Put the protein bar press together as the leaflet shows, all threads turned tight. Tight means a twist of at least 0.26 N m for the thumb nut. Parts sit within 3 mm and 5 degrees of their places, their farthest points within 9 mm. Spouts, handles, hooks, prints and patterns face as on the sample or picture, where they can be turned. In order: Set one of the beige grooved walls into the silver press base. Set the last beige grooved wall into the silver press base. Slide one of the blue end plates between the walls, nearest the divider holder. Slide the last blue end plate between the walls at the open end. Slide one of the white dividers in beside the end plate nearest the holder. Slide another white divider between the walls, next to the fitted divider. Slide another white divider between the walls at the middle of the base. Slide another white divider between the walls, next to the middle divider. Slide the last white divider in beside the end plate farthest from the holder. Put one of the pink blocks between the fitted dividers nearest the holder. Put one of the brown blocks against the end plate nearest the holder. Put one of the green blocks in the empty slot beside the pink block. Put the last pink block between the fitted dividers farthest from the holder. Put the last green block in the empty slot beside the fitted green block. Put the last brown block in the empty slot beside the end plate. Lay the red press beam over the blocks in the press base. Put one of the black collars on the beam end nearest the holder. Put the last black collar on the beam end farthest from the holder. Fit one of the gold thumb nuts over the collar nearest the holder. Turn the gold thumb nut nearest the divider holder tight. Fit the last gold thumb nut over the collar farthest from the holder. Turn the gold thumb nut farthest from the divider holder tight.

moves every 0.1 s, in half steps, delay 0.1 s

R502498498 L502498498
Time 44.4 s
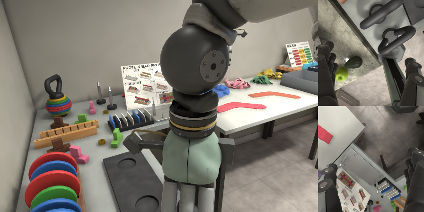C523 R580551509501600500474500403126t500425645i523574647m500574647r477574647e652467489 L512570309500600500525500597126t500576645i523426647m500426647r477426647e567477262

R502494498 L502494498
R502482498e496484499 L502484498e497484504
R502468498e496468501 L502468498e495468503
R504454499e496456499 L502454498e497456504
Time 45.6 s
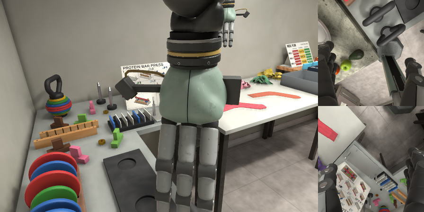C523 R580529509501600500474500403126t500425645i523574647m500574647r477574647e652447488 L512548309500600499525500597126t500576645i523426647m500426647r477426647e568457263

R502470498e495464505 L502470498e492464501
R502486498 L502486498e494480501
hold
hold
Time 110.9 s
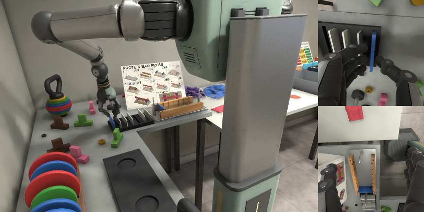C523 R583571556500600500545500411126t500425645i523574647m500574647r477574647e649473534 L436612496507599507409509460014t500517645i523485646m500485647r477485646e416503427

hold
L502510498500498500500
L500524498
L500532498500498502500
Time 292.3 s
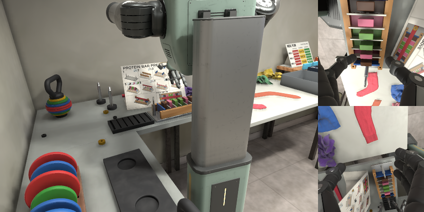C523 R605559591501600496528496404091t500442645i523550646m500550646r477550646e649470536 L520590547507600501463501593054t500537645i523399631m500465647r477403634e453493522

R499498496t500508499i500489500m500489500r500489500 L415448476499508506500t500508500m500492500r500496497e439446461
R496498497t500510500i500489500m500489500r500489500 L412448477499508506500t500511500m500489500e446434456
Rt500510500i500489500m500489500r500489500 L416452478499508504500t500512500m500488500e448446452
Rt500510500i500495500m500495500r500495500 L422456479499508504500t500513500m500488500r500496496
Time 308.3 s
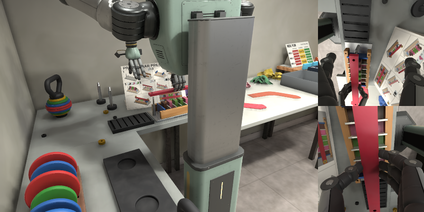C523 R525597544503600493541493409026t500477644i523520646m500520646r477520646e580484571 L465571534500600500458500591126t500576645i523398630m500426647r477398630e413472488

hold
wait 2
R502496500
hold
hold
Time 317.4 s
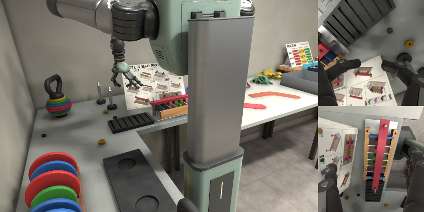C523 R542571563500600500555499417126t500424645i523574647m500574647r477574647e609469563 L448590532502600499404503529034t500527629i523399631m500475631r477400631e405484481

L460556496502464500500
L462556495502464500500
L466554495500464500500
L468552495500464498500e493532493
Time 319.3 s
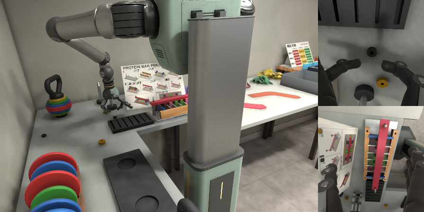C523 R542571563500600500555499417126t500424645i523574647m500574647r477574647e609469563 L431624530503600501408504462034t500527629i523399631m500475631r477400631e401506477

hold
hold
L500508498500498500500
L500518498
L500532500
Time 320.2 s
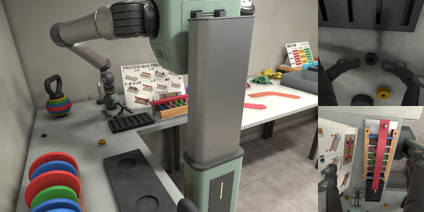C523 R542571563500600500555499417126t500424645i523574647m500574647r477574647e609469563 L431634531503600501408504461034t500527629i523399631m500475631r477400631e402512479

L500518498
hold
Lt500500501
L502506498500500500500t500497501i500498498m500504500r500498498
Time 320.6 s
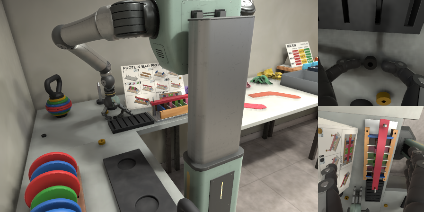C523 R542571563500600500555500417126t500424645i523574647m500574647r477574647e609469563 L430636531503600501408503461033t500527628i523399631m500475631r477400631e403514480

Lt500496501m500505500
Lm500505500
L503504496m500505500
Lt500498501m500505500
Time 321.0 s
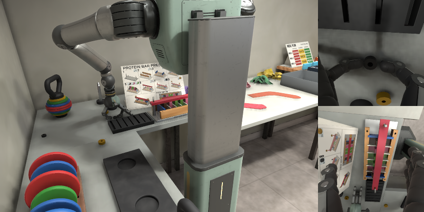C523 R542571563500600500555499417126t500424645i523574647m500574647r477574647e609469563 L430636531502600501408502461026t500524628i523400632m500480630r477400632e404514480

Lt500498501m500505500
Lt500497501m500505500
Lm500504500
Lt500501501m500501500
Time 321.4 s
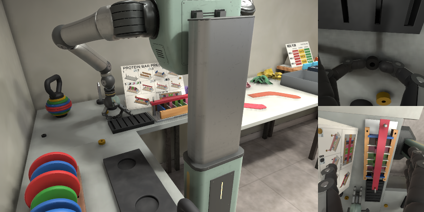C523 R542571563500600500555499417126t500424645i523574647m500574647r477574647e609469563 L430636531502600501408503461019t500522628i523400632m500485630r477400632e403514480

Lt500499500i500499499m500503498r500499499
Li500503502m500504498r500503502
Lt500497500i500505504m500505498r500505504
Li500505504r500505504
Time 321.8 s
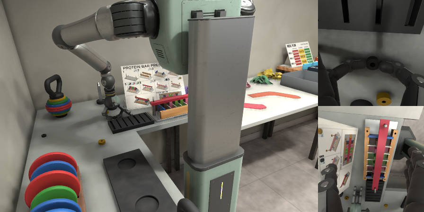C523 R542571563500600500555499417126t500424645i523574647m500574647r477574647e609469563 L430637531503600501408503461018t500522627i523403634m500486630r477403634e403514480

Li500504503
hold
L499498496t500497500i500504503m500505498r500503502
L499484496
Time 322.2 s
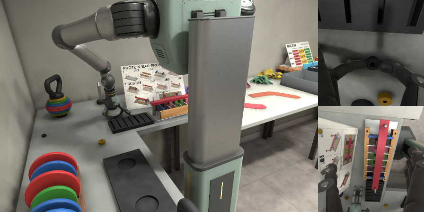C523 R542571563500600500555499417126t500424645i523574647m500574647r477574647e609469563 L431636531504600502408504461018t500522627i523406636m500486630r477405636e403514480

L509464495500504502500e497474504
L527440496500510502500
L547424497500518500500
L563420495500526500500
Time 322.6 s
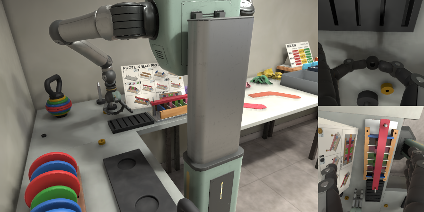C523 R542571563501600500555499417126t500424645i523574647m500574647r477574647e609469563 L434627531503600501406503466018t500521628i523409639m500486630r477411640e402509479

L576420495500530500500
L583420498500532500500e521454533
L583426498498534500500e530454543
L585428498498536500500
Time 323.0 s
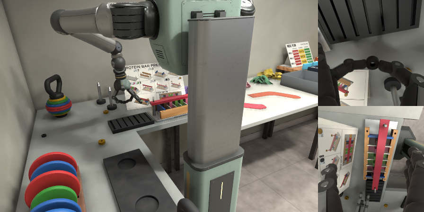C523 R542571563500600500555499417126t500424645i523574647m500574647r477574647e609469563 L451610531503600501401503489018t500521628i523409639m500486630r477412640e404500483

L577438497498532500500
L567446500500528500500
L551460499500522500500
L533476499500514500500
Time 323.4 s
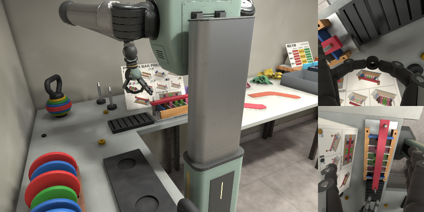C523 R542571563500600500555499417126t500424645i523574647m500574647r477574647e609469563 L466597531503600500401503512018t500521628i523409639m500486630r477412640e411491491

L516488498
L507494497
L501498496
hold
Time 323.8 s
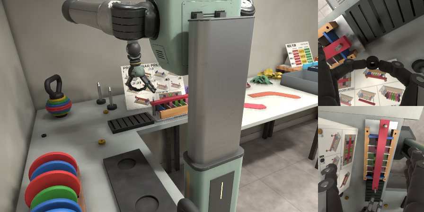C523 R542571563500600500555499417126t500424645i523574647m500574647r477574647e609469563 L470595531503600500401503516018t500521628i523409639m500486630r477412640e413490494

hold
hold
hold
L498500498
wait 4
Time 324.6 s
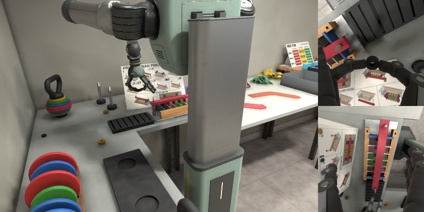C523 R542571563500600500555499417126t500424645i523574647m500574647r477574647e609469563 L469595531503600500401503516018t500521628i523409639m500486630r477412640e413490494

hold
hold
Lt500496499m500504499r500497498
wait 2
L508498497500502500500
L519498495500506500500
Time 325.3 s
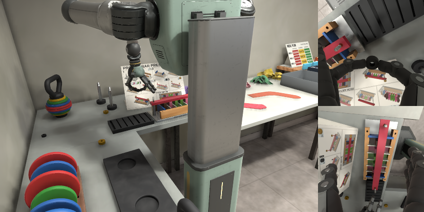C523 R542571563500600500555499417126t500424645i523574647m500574647r477574647e609469563 L469595531503600500401503516017t500520628i523409639m500485631r477410639e413490494

L534496491500512500500
L550496489500516500500
L566496487500520500500
L575500485500524500500
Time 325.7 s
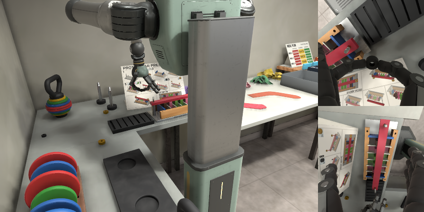C523 R542571563500600500555499417126t500424645i523574647m500574647r477574647e609469563 L476595530503600499403503524017t500520628i523409639m500485631r477409639e417490498

L565514487500522500500
L546528488500516500500
L523530493500508498500
L505522495
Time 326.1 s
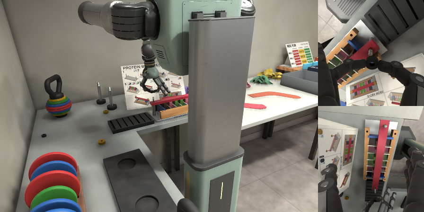C523 R543571563500600500555499417126t500424645i523574647m500574647r477574647e609469563 L490598528503600498408503538017t500520628i523409639m500485631r477409639e426493506

L497512495
L496504497502500500500
Le506492503
hold
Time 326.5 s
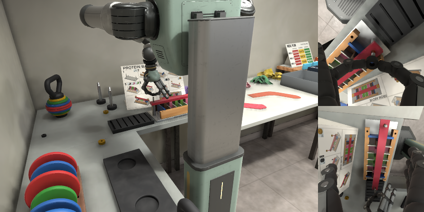C523 R542571563500600500555499417126t500424645i523574647m500574647r477574647e609469563 L490601528503600499408504539017t500520628i523409639m500485631r477409639e426495507

hold
hold
hold
hold
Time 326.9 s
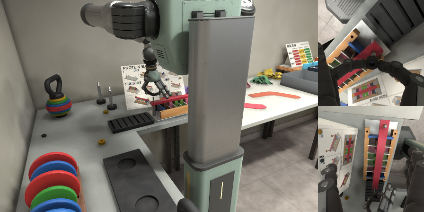C523 R542572563500600500555499417126t500424645i523574647m500574647r477574647e609469563 L491601528503600499408503539017t500520628i523409639m500485631r477409639e427494507

hold
L499496496
hold
hold
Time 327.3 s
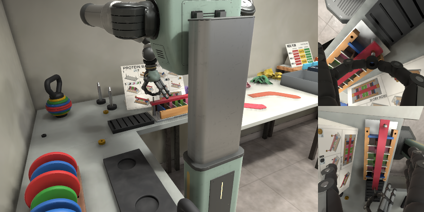C523 R542571563500600500555499417126t500424645i523574647m500574647r477574647e609469563 L490601528503600499408503539017t500520628i523409639m500485631r477409639e427494507

Lm500506498
hold
L500502500
L500504500498500502500
L498506500
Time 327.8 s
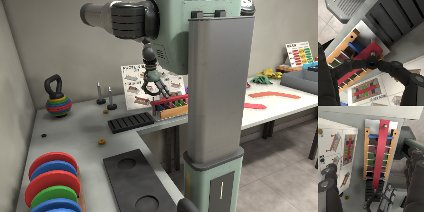C523 R542571563500600500555499417126t500424645i523574647m500574647r477574647e609469563 L490601528503600499408503539017t500520628i523409639m500485632r477409639e427494507

L498508502498500500500
L500508502
L500510500
L498510498
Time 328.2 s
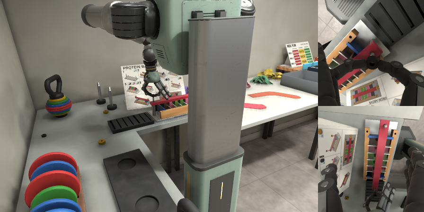C523 R542571563500600500555499417126t500424645i523574647m500574647r477574647e609469563 L490603528503600497408504539017t500520628i523409639m500485632r477409639e428495508

L499510496
L501508496
hold
hold
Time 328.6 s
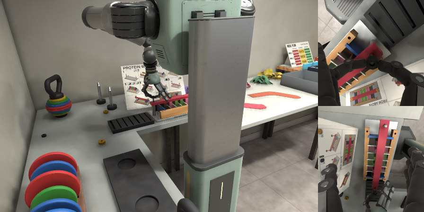C523 R542571563500600500555499417126t500424645i523574647m500574647r477574647e609469563 L490605528503600497408504539017t500520628i523409639m500485632r477409639e428497508

L498498498
hold
L498502498
L500508498
L500514498
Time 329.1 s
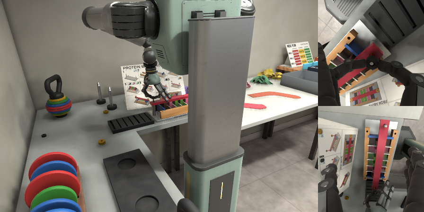C523 R542571563500600500555499417126t500424645i523574647m500574647r477574647e609469563 L490606528503600497408504539017t500520628i523409639m500485632r477409639e428497508

L499520496498500498500
L499522496
L499518496500500498500
L498508498
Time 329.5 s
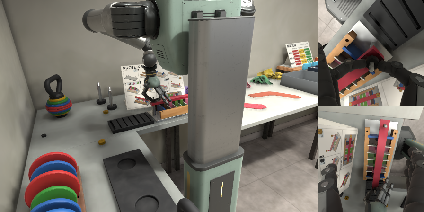C523 R542571563500600500555499417126t500424645i523574647m500574647r477574647e609469563 L490610528504600496408505539017t500520628i523409639m500485632r477409639e428500508

L498502498t500498499m500506496
Lt500499499m500503498
Lt500501500m500500501r500499500
Lm500499500
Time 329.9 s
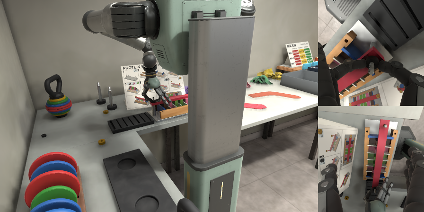C523 R542571563500600500555499417126t500424645i523574647m500574647r477574647e609469563 L490611528504600497408505539018t500521628i523409639m500485631r477409639e428501508

Lt500501500
Lt500501500m500499500r500500501
Lt500502500m500499500r500502501
Lt500506501m500495500r500499500
Lt500507500i500494495m500490499r500494496
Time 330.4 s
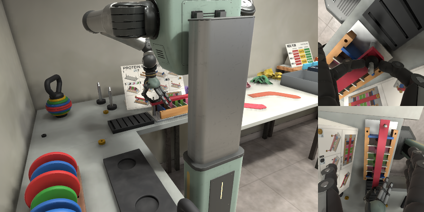C523 R542571563500600500555499417126t500424645i523574647m500574647r477574647e609469563 L490611528504600497408505539021t500522628i523409639m500483632r477409639e428501508

Lt500504501i500495496r500490493
Lt500503501m500496499r500494495
Li500490492r500495495
Lm500501500r500493494
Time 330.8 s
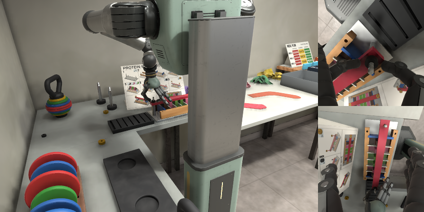C523 R542571563500600500555499417126t500424645i523574647m500574647r477574647e609469563 L490611528504600497408505539034t500527628i523408638m500475631r477404635e428501508

Lm500501500r500491492
Lm500501500
Li500498498r500496496
Lt500500501r500496496
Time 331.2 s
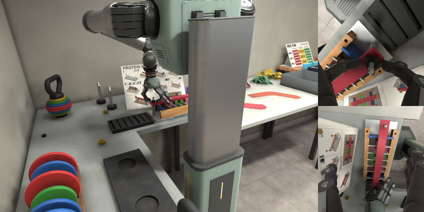C523 R542571563500600500555499417126t500424645i523574647m500574647r477574647e609469563 L490611528504600497408505539034t500528629i523399631m500476631r477401632e428501508

hold
Li500498498r500496496
Li500497497
L500498498
L500488498
L497474495t500501501m500499500
L478462487500496500500t500500499
L453456477500488500500t500499499
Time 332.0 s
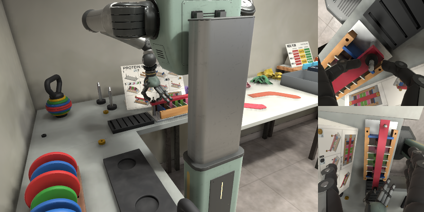C523 R542571563500600500555499417126t500424645i523574647m500574647r477574647e609469563 L490609528504600497408505539034t500528630i523400631m500476631r477401632e427500508

L428466467500480500500
L408482463500472500500e425480429
L400494463500468500500
L398500465500466500500
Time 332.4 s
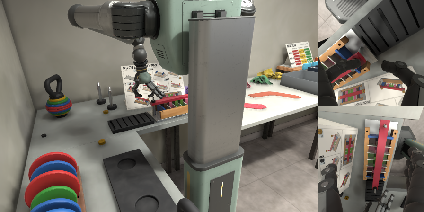C523 R542571563500600500555499417126t500424645i523574647m500574647r477574647e609469563 L476602522505600497404505526034t500527629i523400631m500475631r477401632e414494496

L400504465500466500500
L398506467500464502500
L402508468502464502500e455502409
L400510467502464500500e461502405
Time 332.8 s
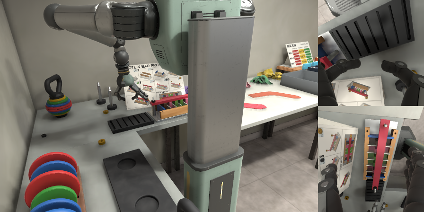C523 R542571563500600500555499417126t500424645i523574647m500574647r477574647e609469563 L454603515505600499400505500034t500527629i523400631m500475631r477401632e400495475

L400510467500464500500
L399510469500464502500e474522411
L399512469500466502500e482528417
L399514471500466502500
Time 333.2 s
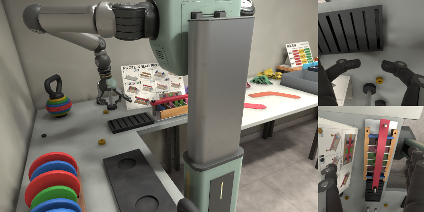C523 R542571563500600500555499417126t500424645i523574647m500574647r477574647e610469563 L432605508505600501404505473034t500527629i523400631m500475631r477401632e392497454

L399514471500464502500
L401514472502464500500
L401514472502464500500
L403516472500466502500
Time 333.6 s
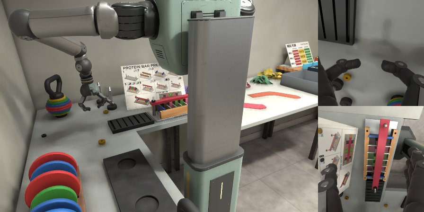C523 R542571563500600500555499417126t500424645i523574647m500574647r477574647e609469563 L409609502504600502415505448034t500527629i523400631m500475631r477401632e391501437

L401516474500466502500
L401516474500466502500
L399516473500464502500e499502492
L401518474500464502500e502500502
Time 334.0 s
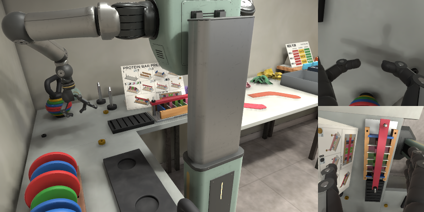C523 R542571563500600500555499417126t500424645i523574647m500574647r477574647e609469563 L387612496503600503431504428034t500527629i523400631m500475631r477401632e391503430

L400518476500466502500
L403518474500466500500
L403518474500466500500
L409518475500468502500
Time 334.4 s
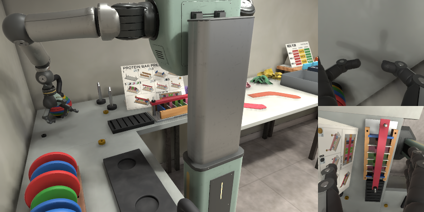C523 R542571563500600500555500417126t500424645i523574647m500574647r477574647e609469563 L365617490503600503452504412034t500527629i523400631m500475631r477401632e391504431

L420516478500472502500
L440516483500478502500
L465518491502486502500
L489518494
